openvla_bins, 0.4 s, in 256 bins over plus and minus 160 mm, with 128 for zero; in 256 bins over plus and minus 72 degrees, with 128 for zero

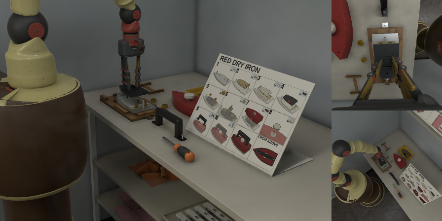R -133 -106 1877, 0 93 36, -83 20 -52, 32. Base. Camera 701, 1 -93 -37

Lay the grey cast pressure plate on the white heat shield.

127 132 132 128 128 128 0 128 128 128
